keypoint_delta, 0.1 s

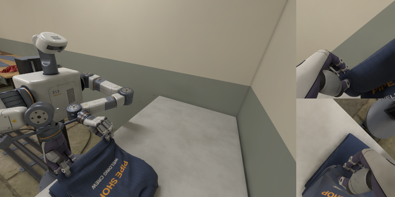R -239 450 308, 73 60 -34, -54 80 25, 5, tips 20 41 123, 20 61 125, 4 60 124, -13 58 122, -28 58 109. L -156 450 483, 64 72 -28, -65 70 30, 5, tips 12 -41 122, 22 -61 125, 4 -62 125, -13 -57 122, -28 -57 110. Base. Camera 615, 4 42 90, 100 -8 0

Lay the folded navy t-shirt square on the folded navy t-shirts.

R484518507494510504499501502t498522490i500484494m501496499r500499499 L483518507499500498493507501t506479490i498516494m501508497r500502499l500500500 B500500500
